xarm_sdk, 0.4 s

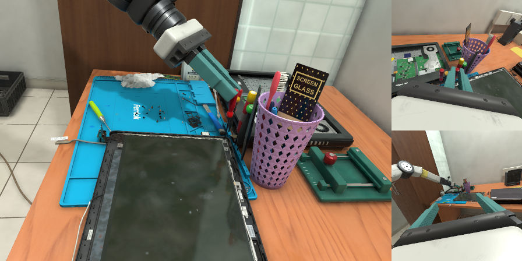R 562 -24 256, 30 95 -7, 95 -30 1, 110. L 799 685 116, 81 22 -54, 25 -97 -1, 11. Camera 1042 243 343, -48 69 -54, 77 62 12
right.set_servo_cartesian([561.8, -24.2, 256.2, 175.4, -85.9, 76.9])
right.set_gripper_position(850)
left.set_servo_cartesian([798.9, 685.2, 116.3, -179.1, -57.2, 13.9])
left.set_gripper_position(84)

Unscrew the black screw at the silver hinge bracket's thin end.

right.set_servo_cartesian([562.1, -24.4, 256.0, 175.0, -85.9, 77.3])
left.set_servo_cartesian([799.0, 681.7, 111.1, -179.8, -56.3, 28.8])
left.set_gripper_position(0)
